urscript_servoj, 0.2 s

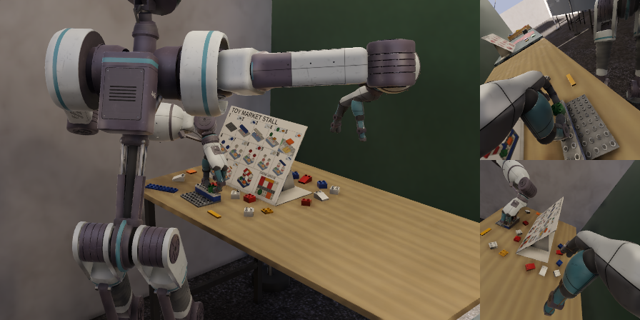R joints 90 111 -78 111 126 -56 -48, 424 -593 273, -10 8 -99, 78 63 -3, 119, tips 21 -14 152, 30 130 154, 6 130 155. L joints 80 22 -87 106 93 -72 -56, 409 -125 38, -8 8 -99, 72 70 -1, 16, tips 25 -33 133, 26 -82 135, 9 -56 79. Torso joints 479. Base. Camera -1552 -538 826, 94 15 -32, 16 -99 0
servoj([1.5704, 1.9343, -1.3687, 1.9429, 2.1926, -0.9769, -0.8440]) # right
rq_move(0) # right
set_thumb([0.021, -0.014, 0.152]) # right
set_index([0.030, 0.130, 0.154]) # right
set_middle([0.006, 0.130, 0.155]) # right
servoj([1.4034, 0.3836, -1.5185, 1.8522, 1.6181, -1.2597, -0.9771]) # left
rq_move(221) # left
set_thumb([0.025, -0.033, 0.133]) # left
set_index([0.026, -0.082, 0.135]) # left
set_middle([0.009, -0.056, 0.079]) # left
set_torso([0.479])
set_base([0.000, 0.000, 0.0000])

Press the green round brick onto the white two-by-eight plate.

servoj([1.4090, 0.3845, -1.5134, 1.8580, 1.6230, -1.2647, -0.9710]) # left
rq_move(210) # left
set_thumb([0.025, -0.028, 0.133]) # left
set_index([0.025, -0.086, 0.135]) # left
set_base([0.000, 0.000, -0.0002])
